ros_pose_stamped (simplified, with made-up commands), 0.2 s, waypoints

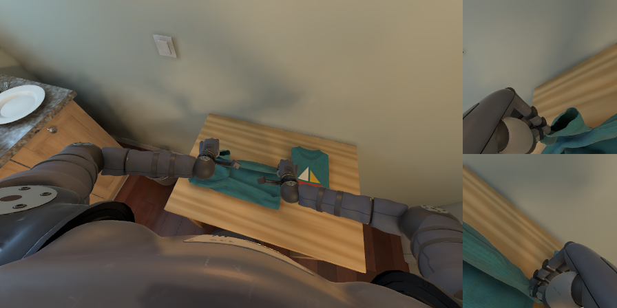R 475 -132 834, 23 -1 -97, 97 -3 23, 0, tips 15 40 125, 22 52 126, 4 50 127, -13 47 122, -27 49 109. L 465 163 910, 23 5 -97, -95 -19 -24, 0, tips 12 -49 122, 21 -49 125, 2 -48 125, -12 -47 121, -28 -49 109. Camera 114 14 1565, 48 11 -87, 22 -98 0
right_pose: {position: {x: 0.4750, y: -0.1315, z: 0.8337}, orientation: {x: 0.714, y: 0.690, z: 0.082, w: 0.083}}
right_gripper: {position: 0.0000}
right_thumb: {thumb_x: 0.0152, thumb_y: 0.0402, thumb_z: 0.1248}
right_index: {index_x: 0.0219, index_y: 0.0517, index_z: 0.1259}
right_middle: {middle_x: 0.0041, middle_y: 0.0500, middle_z: 0.1268}
right_ring: {ring_x: -0.0125, ring_y: 0.0473, ring_z: 0.1218}
right_little: {little_x: -0.0273, little_y: 0.0489, little_z: 0.1090}
left_pose: {position: {x: 0.4647, y: 0.1633, z: 0.9103}, orientation: {x: -0.769, y: 0.628, z: -0.076, w: 0.094}}
left_gripper: {position: 0.0000}
left_thumb: {thumb_x: 0.0121, thumb_y: -0.0491, thumb_z: 0.1217}
left_index: {index_x: 0.0214, index_y: -0.0494, index_z: 0.1253}
left_middle: {middle_x: 0.0021, middle_y: -0.0480, middle_z: 0.1253}
left_ring: {ring_x: -0.0124, ring_y: -0.0471, ring_z: 0.1214}
left_little: {little_x: -0.0278, little_y: -0.0494, little_z: 0.1091}

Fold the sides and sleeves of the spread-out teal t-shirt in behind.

right_pose: {position: {x: 0.4735, y: -0.1311, z: 0.8325}, orientation: {x: 0.714, y: 0.689, z: 0.087, w: 0.086}}
right_thumb: {thumb_x: 0.0210, thumb_y: 0.0826, thumb_z: 0.0993}
right_index: {index_x: 0.0186, index_y: 0.0284, index_z: 0.1137}
right_middle: {middle_x: 0.0052, middle_y: 0.0353, middle_z: 0.1177}
right_ring: {ring_x: -0.0125, ring_y: 0.0472, ring_z: 0.1218}
right_little: {little_x: -0.0273, little_y: 0.0496, little_z: 0.1090}
left_pose: {position: {x: 0.4618, y: 0.1634, z: 0.9079}, orientation: {x: -0.771, y: 0.625, z: -0.076, w: 0.095}}
left_thumb: {thumb_x: 0.0213, thumb_y: -0.0819, thumb_z: 0.1001}
left_index: {index_x: 0.0187, index_y: -0.0274, index_z: 0.1138}
left_middle: {middle_x: 0.0052, middle_y: -0.0362, middle_z: 0.1187}
left_little: {little_x: -0.0277, little_y: -0.0494, little_z: 0.1091}
